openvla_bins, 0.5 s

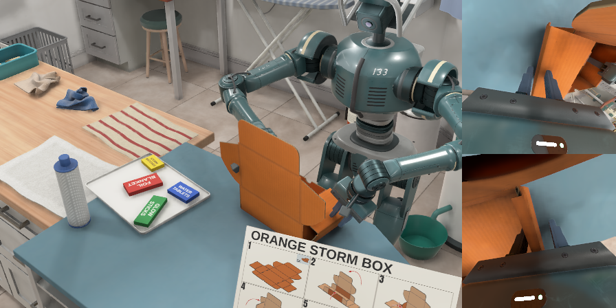R 80 124 1730, -6 80 60, -67 -48 57, 40. L 291 173 1499, -26 58 77, -62 -71 33, 24. Base. Camera 1086, -4 -83 -55

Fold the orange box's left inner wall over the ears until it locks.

128 128 128 128 128 128 93 103 125 157 105 138 112 56 128 128 128
